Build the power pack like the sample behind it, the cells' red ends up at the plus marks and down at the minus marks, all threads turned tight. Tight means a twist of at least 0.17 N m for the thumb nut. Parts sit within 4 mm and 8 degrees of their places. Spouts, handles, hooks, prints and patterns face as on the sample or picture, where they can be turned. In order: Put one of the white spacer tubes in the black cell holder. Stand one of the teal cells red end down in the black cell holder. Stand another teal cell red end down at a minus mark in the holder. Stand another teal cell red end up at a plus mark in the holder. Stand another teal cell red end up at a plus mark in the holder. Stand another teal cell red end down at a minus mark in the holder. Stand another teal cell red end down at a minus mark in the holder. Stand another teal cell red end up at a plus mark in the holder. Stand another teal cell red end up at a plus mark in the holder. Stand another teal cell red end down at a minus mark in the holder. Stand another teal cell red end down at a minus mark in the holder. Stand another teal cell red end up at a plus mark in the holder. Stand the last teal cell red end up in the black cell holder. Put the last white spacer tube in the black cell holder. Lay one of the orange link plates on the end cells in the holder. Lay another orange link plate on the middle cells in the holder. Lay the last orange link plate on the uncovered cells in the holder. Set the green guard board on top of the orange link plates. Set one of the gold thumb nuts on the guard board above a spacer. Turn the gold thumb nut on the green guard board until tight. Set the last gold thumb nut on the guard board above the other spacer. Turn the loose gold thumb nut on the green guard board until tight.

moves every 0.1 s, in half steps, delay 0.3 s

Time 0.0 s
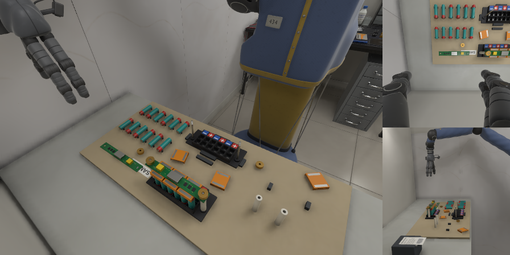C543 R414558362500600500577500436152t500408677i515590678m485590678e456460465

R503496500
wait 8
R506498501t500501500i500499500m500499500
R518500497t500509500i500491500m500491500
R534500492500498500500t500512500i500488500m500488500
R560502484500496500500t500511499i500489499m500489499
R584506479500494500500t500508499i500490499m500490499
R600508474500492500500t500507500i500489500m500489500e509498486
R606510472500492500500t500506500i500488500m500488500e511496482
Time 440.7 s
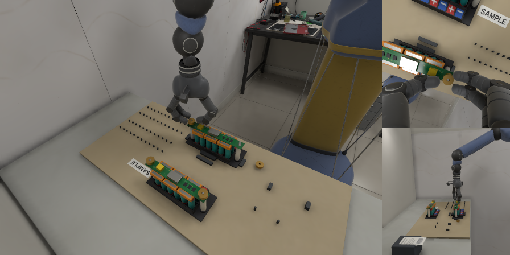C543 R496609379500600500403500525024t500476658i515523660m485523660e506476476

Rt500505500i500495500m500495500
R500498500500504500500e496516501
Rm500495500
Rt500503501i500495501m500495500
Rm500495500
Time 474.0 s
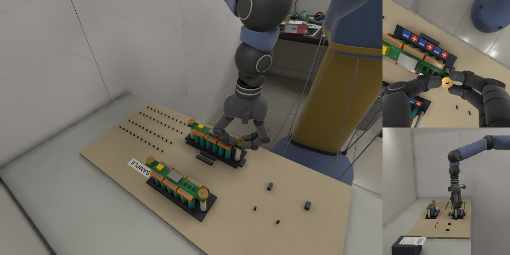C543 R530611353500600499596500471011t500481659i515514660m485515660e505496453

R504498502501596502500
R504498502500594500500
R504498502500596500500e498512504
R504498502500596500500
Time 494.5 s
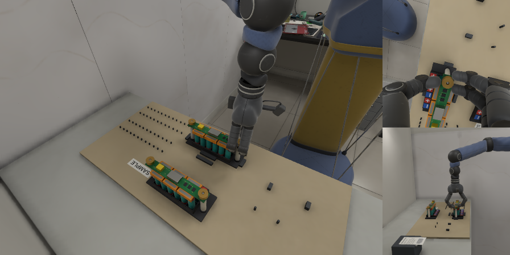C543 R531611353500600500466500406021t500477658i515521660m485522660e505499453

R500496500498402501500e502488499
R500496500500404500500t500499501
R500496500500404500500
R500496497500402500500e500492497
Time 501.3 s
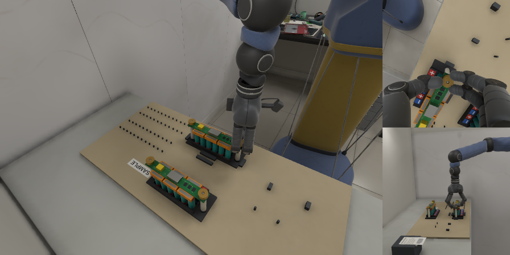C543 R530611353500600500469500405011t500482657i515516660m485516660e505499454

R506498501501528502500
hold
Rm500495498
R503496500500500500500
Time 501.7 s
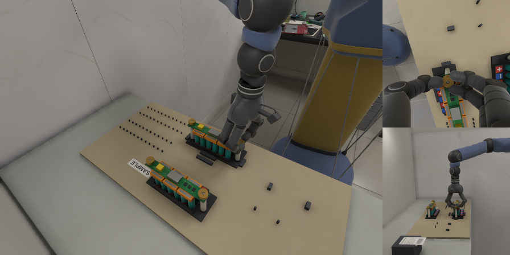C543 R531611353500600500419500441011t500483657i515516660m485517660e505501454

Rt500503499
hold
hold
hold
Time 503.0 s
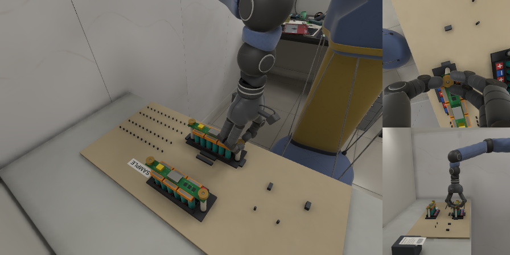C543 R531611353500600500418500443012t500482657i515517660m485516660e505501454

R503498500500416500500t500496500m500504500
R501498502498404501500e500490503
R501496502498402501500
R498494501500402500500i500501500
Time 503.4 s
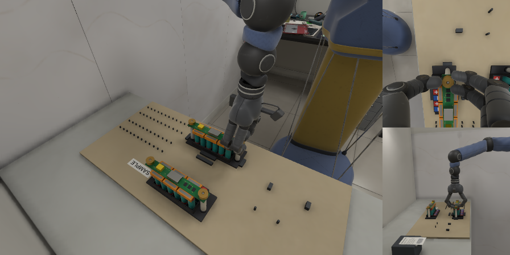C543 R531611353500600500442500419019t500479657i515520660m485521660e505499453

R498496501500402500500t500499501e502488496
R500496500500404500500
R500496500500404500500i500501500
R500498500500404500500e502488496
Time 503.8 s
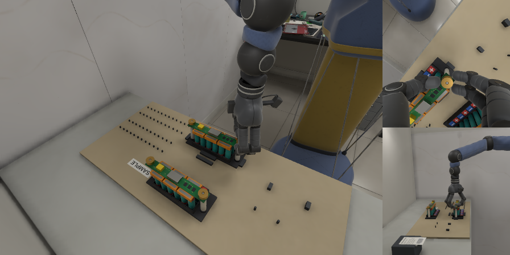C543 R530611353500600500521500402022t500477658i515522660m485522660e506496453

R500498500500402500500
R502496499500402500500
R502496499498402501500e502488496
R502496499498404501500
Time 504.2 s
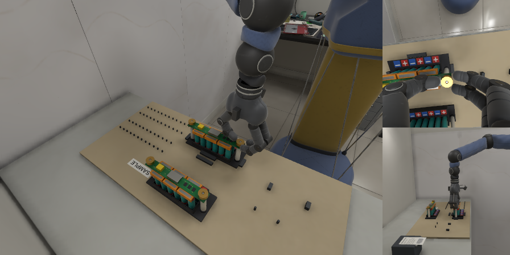C543 R530611353500600500575500434023t500476658i515522660m485522660e506493452

R503496498500404500500
R503496498500404500500e504486492
R503496498500402500500
R504496499500402500500
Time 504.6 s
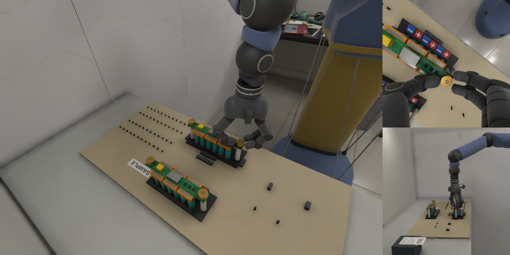C543 R530611352500600500600500501023t500476658i515523660m485522660e506490451

R504496499500404500500e504484492
R504496499500404500500
R504496499500402500500
R506498501499402498500e504488495
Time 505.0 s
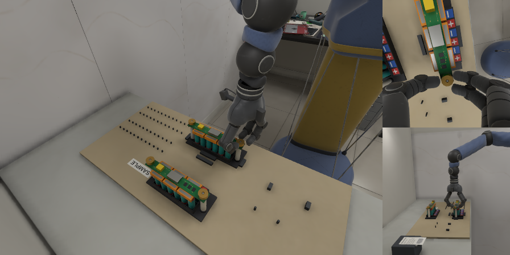C543 R530611352500600500573500568023t500476658i515523660m485522660e507487450

R506496501499404498500
R506496501498404501500
R504496502498404501500e505484494
R504496502500404500500
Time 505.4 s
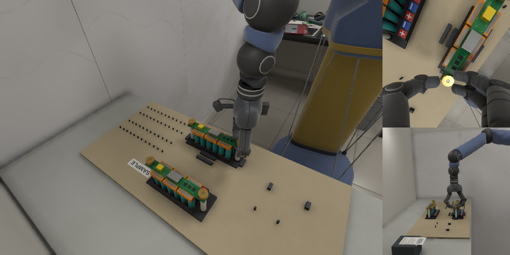C543 R531611352501600501508499600023t500476658i515523660m485522660e508483448

R504496502500404500500
R504496502500402500500e505482494
R502496503500402500500
R504496502500404500500
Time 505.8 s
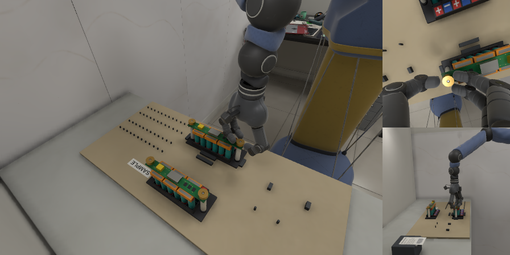C543 R531611352500600500440500580023t500476658i515523660m485522660e510478447

R504498505500404500500e507482492
R504496505500416500500
R504496502500452500500
hold
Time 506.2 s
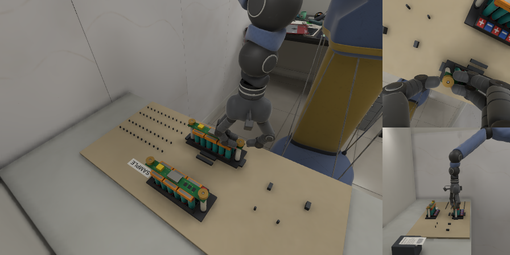C543 R531611352500600500402500519023t500476658i515523660m485522660e511474446

hold
hold
R501498502t500505501i500495500m500495500
R501500502500502500500e491520509
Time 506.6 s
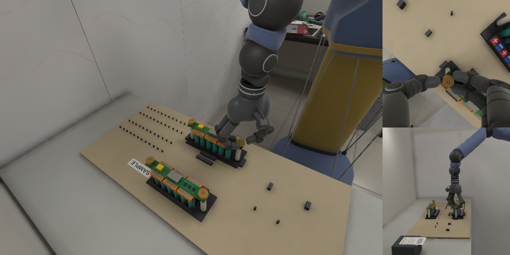C543 R531611352500600500401500489023t500476658i515523660m485522660e512471445

Rt500505500i500495500m500495500
R501498502500502500500t500504500i500494500m500500499
Rt500501499i500498499m500498499
R503498500500506500500t500505496i500495497m500494497
R503498500500538500500t500507495i500494496m500492497e490530507
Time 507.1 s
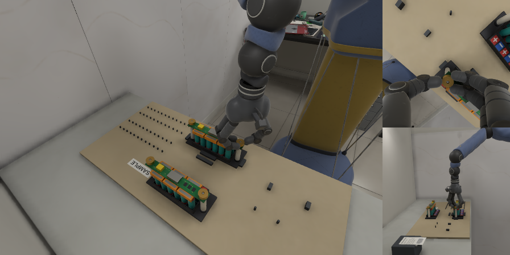C543 R531611353500600500401500490015t500480659i515518661m485518661e511473446

R503498498500574500500
R502496499500590500500t500508496i500493497m500492497
R503496498500594500500t500509496i500492497m500492497e496522501
R502496499501596502500t500511494i500491496m500491496
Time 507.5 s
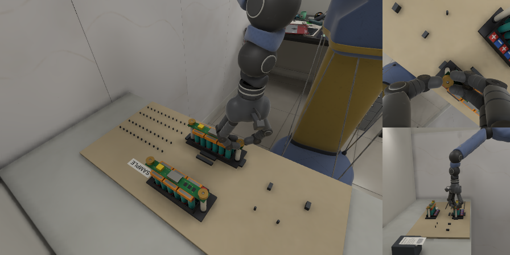C543 R531611352500600500400500502012t500482658i515516660m485517660e510476447

R502496499501596502500
R502498499500596500500
R502498499500596500500e495520504
R500496500501596502500
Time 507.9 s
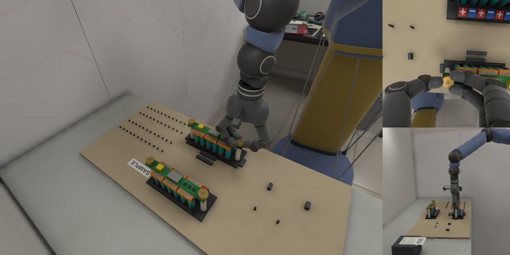C543 R531611352500600501431500573010t500483658i515516660m485516660e509482448

R500496500501594502500e499508498
R501498502498590501500e500506500
R501496502498590501500
R501496502500592500500
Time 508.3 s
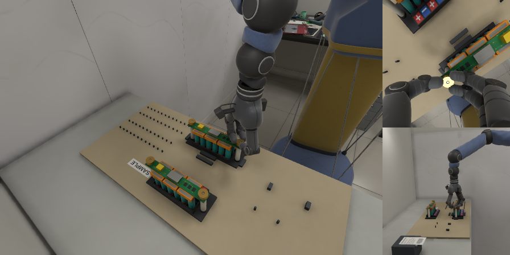C543 R530611352500600501488499599010t500483657i515516660m485516660e508485449

R501498502500594500500e497518502
R501496502501596502500
R504496502501596502500
R504498502500586500500e496518505
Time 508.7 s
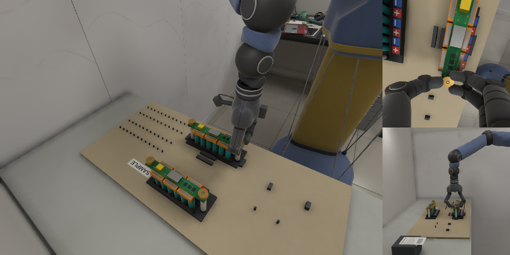C543 R530611352500600500554500584010t500483657i515516660m485516660e507487450

R504498502500568500500
R504496502500556500500
R503496500500554500500
R504498502500552500500
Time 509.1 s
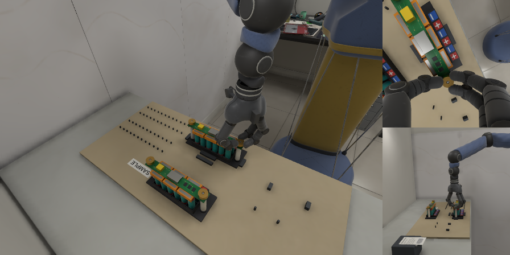C543 R529611352500600500596500530010t500483657i515516660m485515659e507490451

R506496501500552500500e500502497
R506496501500554500500e502490496
R504496499500554500500
R506496501500554500500
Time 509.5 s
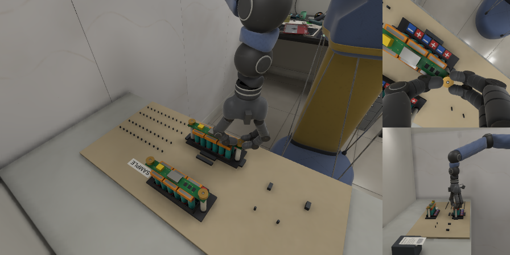C543 R529611353500600500599500488010t500483657i515516660m485515659e506493452

R504498502501552502500
R503496500501552502500t500510495i500491495e502492493
R504496499500554500500e504478495
R506496501500554500500
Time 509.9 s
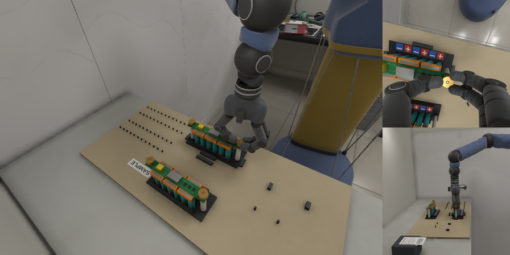C543 R530611353500600499586499450010t500483657i515515660m485515659e506492453

R506496501500554500500e500502497
R503498500500552500500
R504496499500552500500
R506496501500554500500
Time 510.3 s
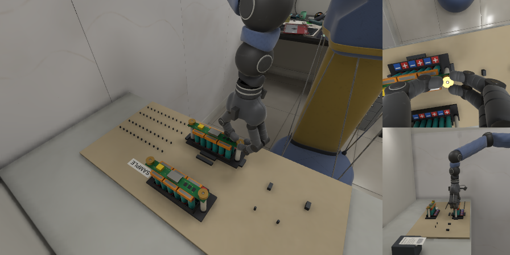C543 R530611353500600500560500420010t500482658i515515659m485515659e506490452

R506498501500554500500
R506496501500554500500e500506497
R504496499500554500500e504484492
R504496499500554500500e504482492
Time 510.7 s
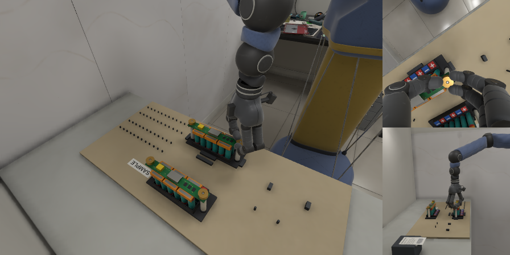C543 R530611353500600500523500403010t500483658i515515659m485515659e506491452

R504496499500554500500
R504498499500554500500
R503496500500552500500e500508497
R503496500500544500500m500489495
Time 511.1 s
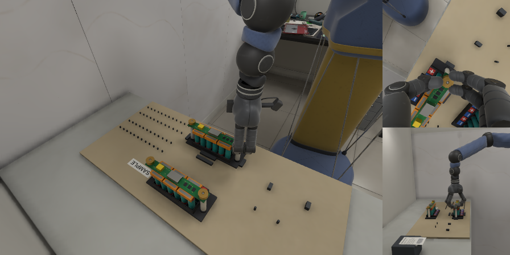C543 R530611353500600500484500401010t500482658i515514659m485516660e506489452

R503496500500532500500
R503496500500522500500
R503498500500520500500
R503496500500498500500
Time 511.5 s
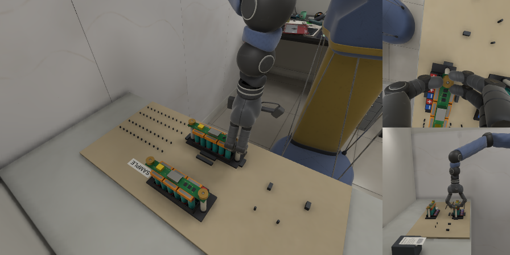C543 R531611353500600500449500414010t500483658i515514659m485517660e506490452

hold
hold
hold
hold
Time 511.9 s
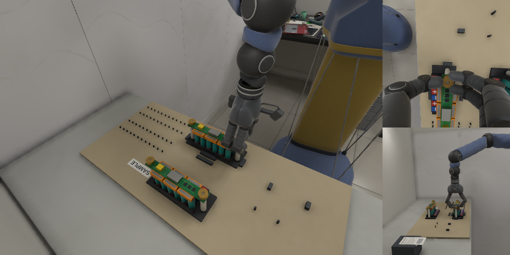C543 R531611353500600500442500419010t500483658i515514659m485517660e506491452

Rt500507497i500495497m500491496
Rt500502499i500498499m500497499
Rt500499500i500501500m500501500
Rt500498500i500502500m500502500
Rt500497500i500503500m500503500
Rt500496500i500504500m500504500
Rt500487500i500512500m500512500
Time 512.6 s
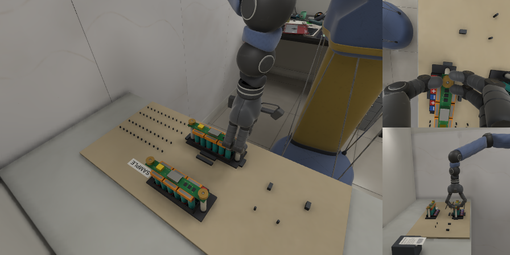C543 R531611353500600500443500418012t500481658i515515660m485518660e506491452

Rt500484502i500516501m500516501
Rt500488502i500516502m500512501
hold
Ri500504501
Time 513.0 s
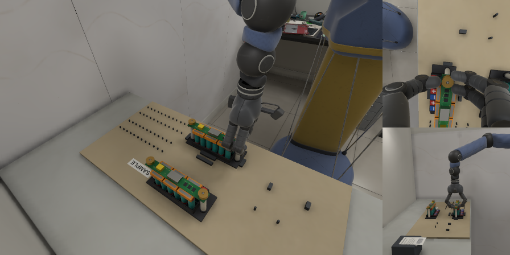C543 R531611353500600500443500418030t500472658i515523660m485526661e506491452

Ri500501500
hold
R501492502
R501484502
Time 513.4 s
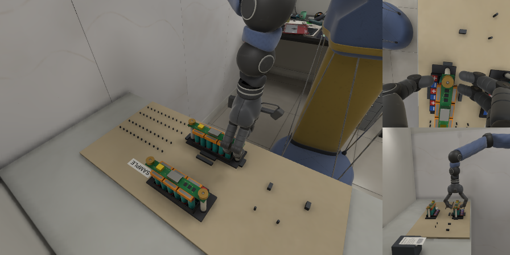C543 R531611353500600500443500418049t500463660i515535662m485535661e506491452

R503468500
R504454502e506462501
R504438502e508442504
R503426500e506454508
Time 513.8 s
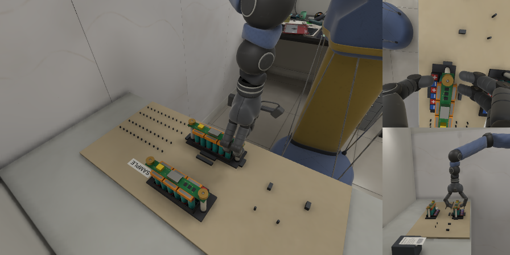C543 R531609353500600500443500418049t500463660i515535662m485535661e506491452

R503418500e508454507
R503416500e514438505
R503420500e514442505
R503430500501500502500e509462506
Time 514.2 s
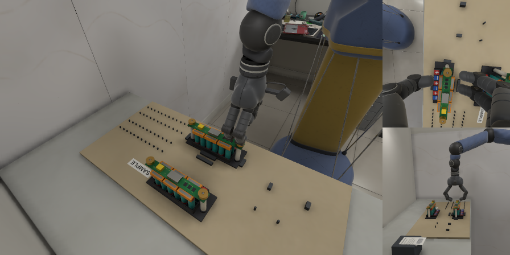C543 R531596353500600499443500418049t500463660i515535662m485535661e507481454

R503450500
R503468500
hold
R503494500
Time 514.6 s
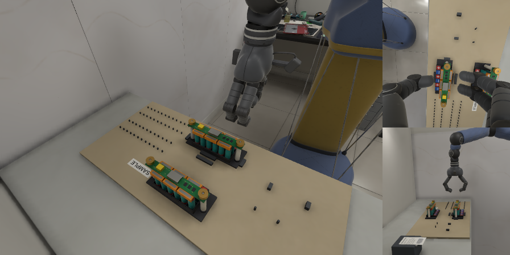C543 R531580353500600499443499418049t500463660i515535662m485535661e510469456

hold
hold
hold
hold
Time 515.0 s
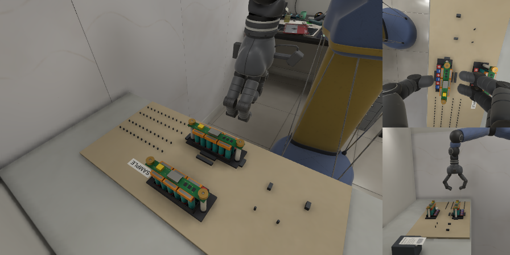C543 R531578353500600500443500418049t500463660i515535662m485535661e510468456

hold
hold
hold
hold
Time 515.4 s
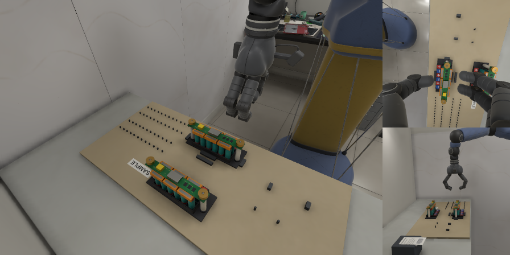C543 R531578353500600500443500418049t500463660i515535662m485535661e510468456

hold
hold
hold
hold
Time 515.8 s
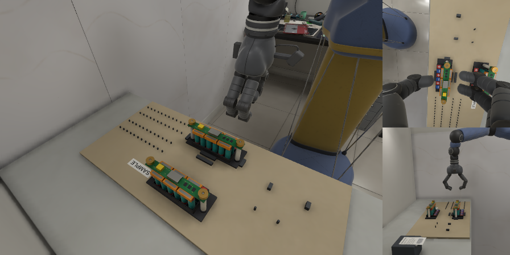C543 R531578353500600500443500418049t500463660i515535662m485535661e510468456

done
